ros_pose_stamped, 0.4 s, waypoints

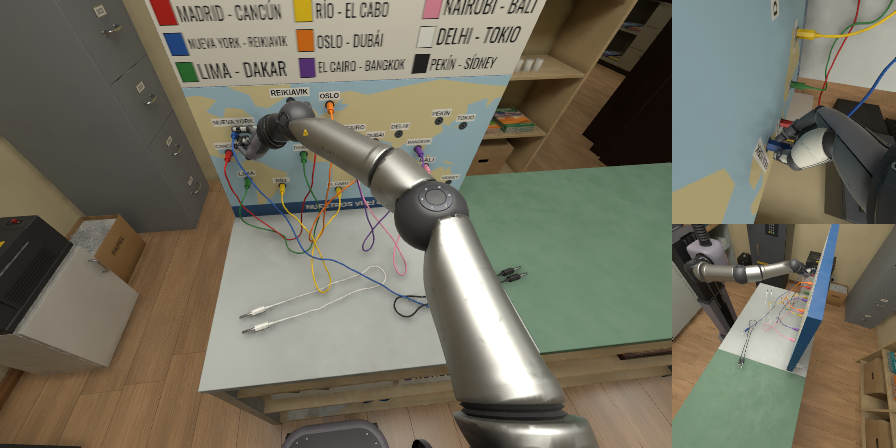R 702 159 293, 69 72 9, -13 25 -96, 0, tips 4 32 103, 13 51 106, 6 38 53, -9 36 47. Base. Head -6 49. Camera 126 -9 609, 66 -7 -75, -10 -99 0
pose: {position: {x: 0.7024, y: 0.1587, z: 0.2935}, orientation: {x: -0.586, y: 0.332, z: -0.181, w: 0.717}}
gripper: {position: 0.0000}
thumb: {thumb_x: 0.0041, thumb_y: 0.0317, thumb_z: 0.1030}
index: {index_x: 0.0130, index_y: 0.0507, index_z: 0.1060}
middle: {middle_x: 0.0058, middle_y: 0.0376, middle_z: 0.0527}
ring: {ring_x: -0.0088, ring_y: 0.0361, ring_z: 0.0469}
base: {forward: 0.0000, left: 0.0000, turn_left: 0.000}
head: {pan: -0.100, tilt: 0.850}

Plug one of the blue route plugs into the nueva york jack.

pose: {position: {x: 0.7026, y: 0.1580, z: 0.2953}, orientation: {x: -0.583, y: 0.328, z: -0.185, w: 0.720}}
thumb: {thumb_x: 0.0164, thumb_y: 0.0616, thumb_z: 0.0880}
index: {index_x: 0.0202, index_y: 0.0175, index_z: 0.0869}
middle: {middle_x: 0.0057, middle_y: 0.0369, middle_z: 0.0536}
base: {forward: 0.0000, left: 0.0003, turn_left: 0.000}
